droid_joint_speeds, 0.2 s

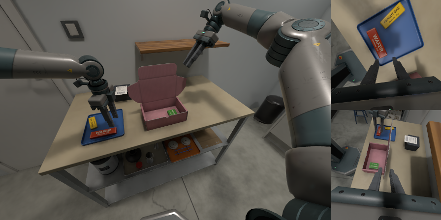R joints 116 33 -112 46 -34 95 -81, 730 -262 279, -7 58 -81, 99 12 0, 26. L joints 116 32 -115 106 -71 74 -35, 579 153 83, 0 -1 -100, 98 -20 0, 48. Torso joints 531. Base. Camera 139 -18 485, 75 -16 -65, -21 -98 0

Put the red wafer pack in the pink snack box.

[0.00, 0.00, 0.00, -0.01, 0.00, 0.00, 0.00, 0.80, 0.05, 0.38, -0.19, 0.22, -0.16, -0.08, 0.50, 0.63, 0.000, 0.000, 0.000, 0.00]
